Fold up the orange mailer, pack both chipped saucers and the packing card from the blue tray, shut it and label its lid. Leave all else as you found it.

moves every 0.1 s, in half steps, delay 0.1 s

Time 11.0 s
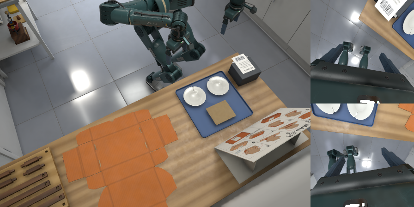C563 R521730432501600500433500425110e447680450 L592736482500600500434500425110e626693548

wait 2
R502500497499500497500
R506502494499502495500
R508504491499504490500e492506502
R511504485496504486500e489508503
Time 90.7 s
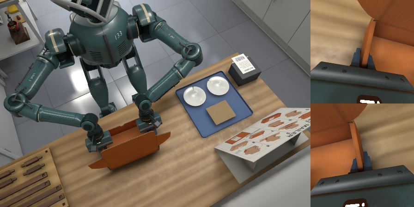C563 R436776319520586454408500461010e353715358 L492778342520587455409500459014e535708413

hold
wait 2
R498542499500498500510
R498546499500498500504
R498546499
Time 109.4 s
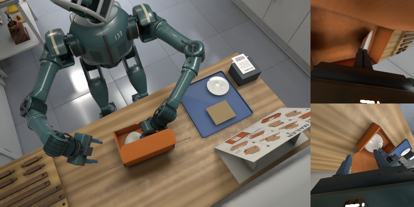C563 R437732314541590515523474594065e369717354 L479764337448583479423444469003e538706416

hold
hold
L506510501499500497508
L513522505500500496500
L515528506502500497500
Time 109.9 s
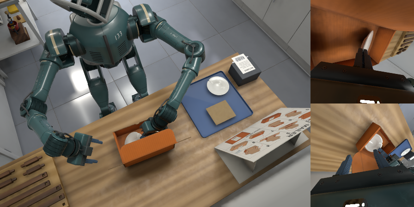C563 R437732314541590515523474594065e369717354 L479765337448583479423444469004e538707416

L513528505503500495508
L513528505503500495500
L511528504502500497508
L508518502
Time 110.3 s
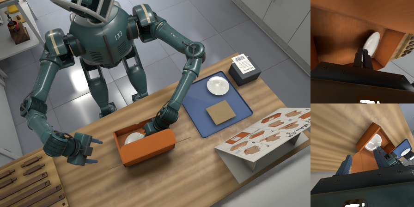C563 R437732314541590515523474594065e369717354 L482771338451585480421447468006e539709417

L502506501501500498500
L500500500501500498508
hold
L500500500500500500510
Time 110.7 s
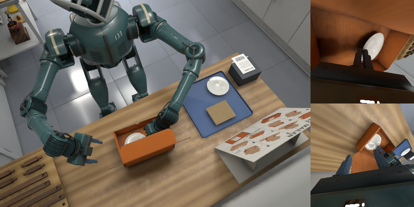C563 R437732314541590515523474594065e369717354 L483773339452586481421449468006e539710416

L498506499499500497500
L498514499500500496500
L500518500502500497500
L503514502502498497500
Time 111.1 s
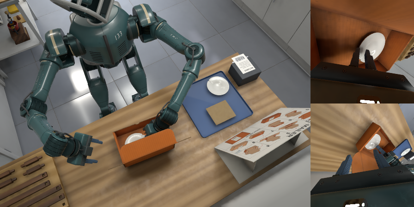C563 R437732314541590515523474594065e369717354 L483775339454587481420450468016e538710416

L510490506
L518462508
L519436511
L514422512
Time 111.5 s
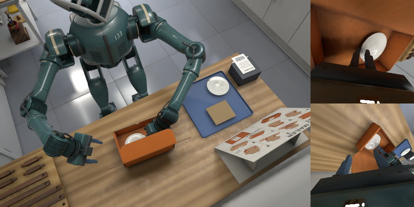C563 R437732314541590515523474594065e369717354 L486773340455587482419451467016e540708417

L509418512e508456518
L508422509e504458516
L505452507
hold
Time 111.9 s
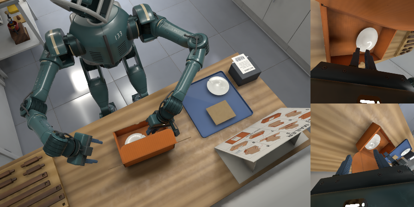C563 R437732314541590515523474594065e369717354 L488754342455587481419451467016e542699422

L500500500
L501500498500502500500
hold
hold
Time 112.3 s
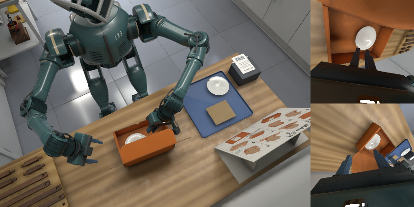C563 R437732314541590515523474594065e369717354 L488753342455587482419451467016e542699422

L540490518512482495540
L582480538524464491540
L599478545525458489540e524466546
L599482545525458489540e522468547
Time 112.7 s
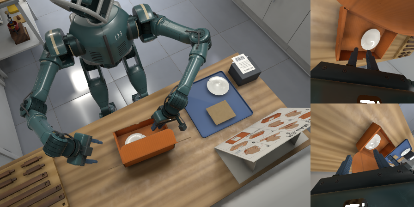C563 R437732314541590515523474594065e369717354 L497751347460590484423458452029e545696426

L597486544523456488540
L599492540522454490540
L600500538521454491540
L603506538518452492540
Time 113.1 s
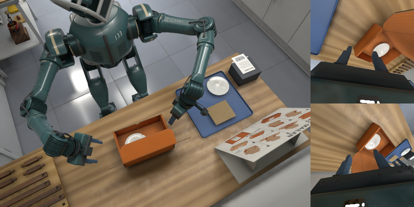C563 R437732314541590515523474594065e369717354 L522748357474596489445476420070e551691438

L603510538516450493536e516494537
L601510537516450493500
L601510537514452492500
L602512535512452491500
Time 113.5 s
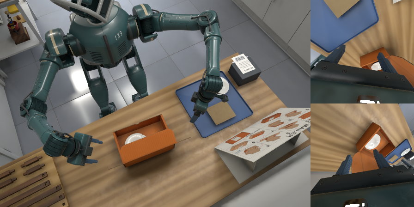C563 R437732314541590515523474594065e369717354 L542750365481598493475488404101e553691444

L602518535512452491500
L598524535510452490500e513522517
L595534536510454490500
L591540534509458489500e510526510
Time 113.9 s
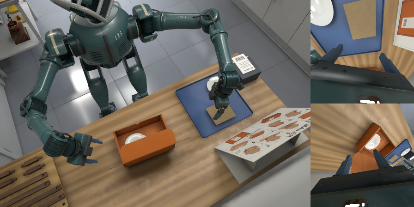C563 R437732314541590515523474594065e369717354 L565753373490599496511497401110e556694449

L588544532507462488500e509530508
L578544528503466490500e509526505
L551530520501478494500
L521512507502492497500
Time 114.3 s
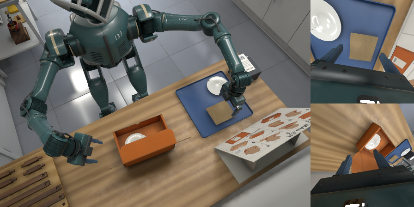C563 R437732314541590515523474594065e369717354 L584763381498600500540500408110e558700451

hold
hold
L500500500
hold
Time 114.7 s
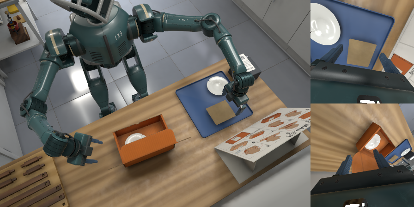C563 R437732314541590515523474594065e369717354 L587764382500600500543500410110e558700450

L500504500
L500524500
L503544499
L503546499
L501536498
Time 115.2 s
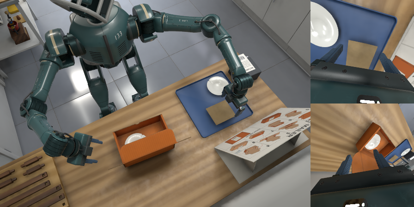C563 R437732314541590515523474594065e369717354 L587771382500600501543501410110e559703450

L501532498
L501528498
L500516500
hold
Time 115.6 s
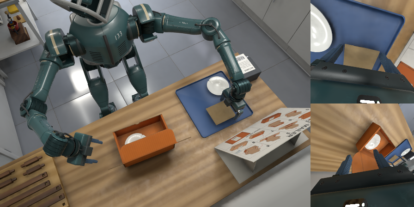C563 R437732314541590515523474594065e369717354 L587777381500600500543501410110e559706449

hold
hold
L502502501500500500496
hold
L500500500500500500496
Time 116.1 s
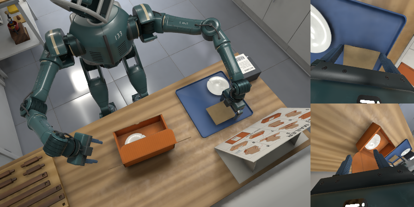C563 R437732314541590515523474594065e369717354 L587778381500600500543500410106e559706449

hold
L500500500500500500496
L500500500
L500500500500500500496
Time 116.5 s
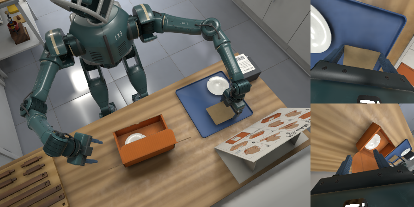C563 R437732314541590515523474594065e369717354 L587778381500600500543500410100e559706449

hold
L500486500
L497460501
L493434501
L487418499
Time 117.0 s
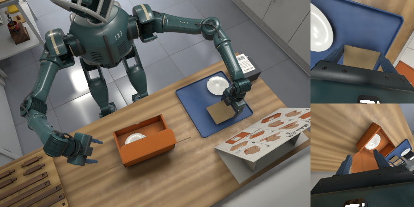C563 R437732314541590515523474594065e369717354 L587774382500600500543500410099e559704450

L471420495e494462506
L451436488500502500500e493464505
L431454479
L417474471502502501500
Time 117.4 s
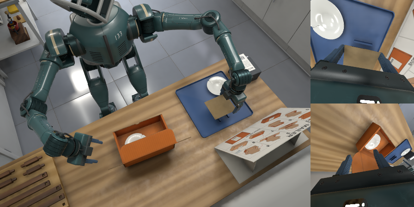C563 R437732314541590515523474594065e369718354 L581757380500600500543500410099e558697452

L409486466502504501500
L404490466500504500500
L402490465
L402490465500502500500e478478462
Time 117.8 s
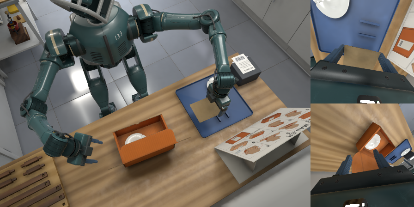C563 R437732314541590515523474594065e369717354 L561753373500600500541500409099e556693448

L403490463502504501500e474478457
L402490462e472482456
L403494463499502502500e468484454
L405494464499504502500
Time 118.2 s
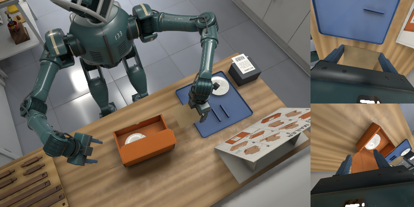C563 R437732314541590515523474594065e369717354 L539751365500600501539501408099e550689438

L404496462
L405500457
L405502457500500500500
L405504457
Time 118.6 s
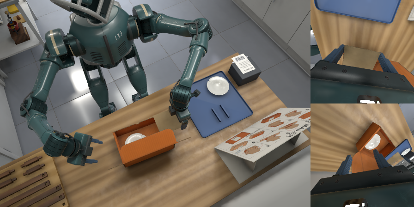C563 R437732314541590515523474594065e369717354 L518750356500600500538500407099e541687427

L406502458e439496445
L406504458e434498446
L409510458e433508448
L418522458e434518451
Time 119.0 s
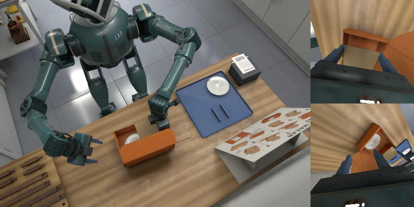C563 R437732314541590515523474594065e369717354 L497750346500600501538501407099e527686414

L441522466
L469512482
L490504494
hold
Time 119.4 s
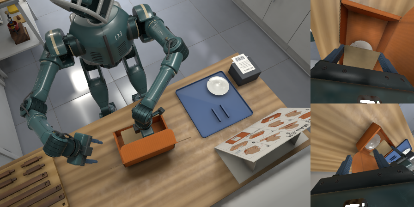C563 R437732314541590515523474594065e369717354 L483754339500600501538501407099e516690406

hold
L501542498
L503582495
L502590497
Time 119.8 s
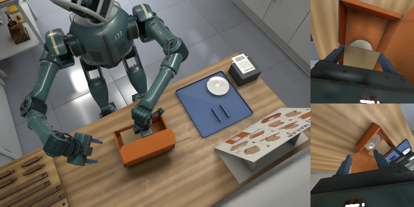C563 R437732314541590515523474594065e369717354 L483758339500600500538500407099e516692405

L501574498
L500556500
L500538500
L500520500
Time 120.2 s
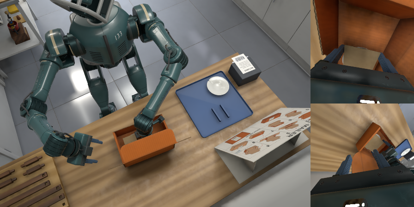C563 R437732314541590515523474594065e369717354 L483775338500600500537500407099e516700403

hold
hold
L500500500500500500510
L500498500500500500509
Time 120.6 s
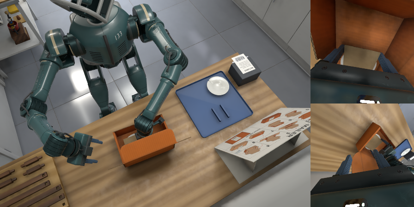C563 R437732314541590515523474594065e369717354 L483777338500600500537500407099e517701403

hold
hold
L500496500
L500476500
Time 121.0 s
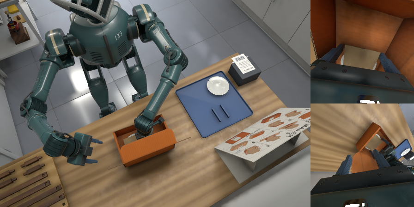C563 R437732314541590515523474594065e369717354 L483777338500600500537500407108e517701403

L499450502
L501424505
L504414509e503450515
L503442506
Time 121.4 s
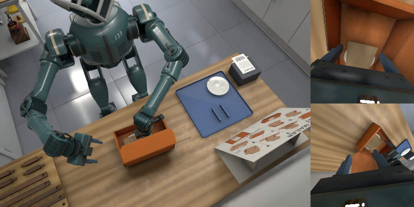C563 R437732314541590515523474594065e369717354 L483767339500600500538500407108e517696404

L501482503
hold
hold
L526468519500498500460
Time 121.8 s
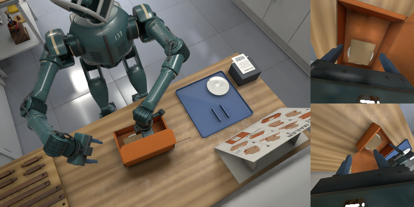C563 R437732314541590515523474594065e369717354 L484759340500600500538500407108e518692406

L556438539500496500460
L577444551500488500460
L587468554501478498460
L594484558502472497460
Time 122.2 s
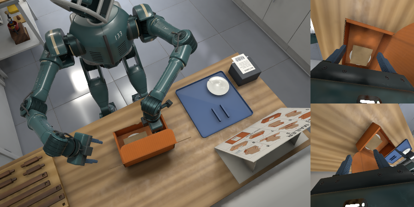C563 R437732314541590515523474594065e369717354 L497749349500600500544500410084e531685418

L595490563500470496460e561480571
L589496569500468488460
L581498576499466477461
L574500584498466467500
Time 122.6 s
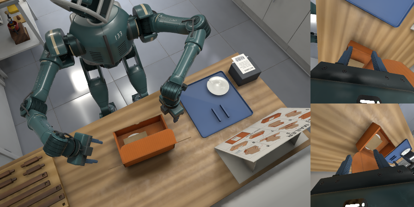C563 R437732314541590515523474594065e369717354 L515747361505600500561497421052e541681430

L570502588497464461500e531490563
L569506590493464459500e537510560
L569508590490464457500e536518557
L569514590485462457500e527512554
